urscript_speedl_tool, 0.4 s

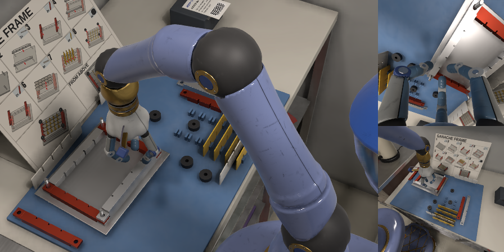R -133 1006 742, 6 100 -4, -85 7 52, 29, tips 0 -26 147, 16 13 144, -16 13 144. Base. Camera 1912, -1 78 63, 100 2 0

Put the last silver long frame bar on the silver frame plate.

speedl(in_tool([-0.268, -0.031, -0.009, -0.05, -0.02, -1.24]), a=5)
rq_move(188)
set_thumb([0.000, 0.000, 0.000])
set_index([0.007, 0.001, 0.003])
set_middle([-0.006, 0.000, 0.002])
set_base([0.000, 0.000, 0.000])
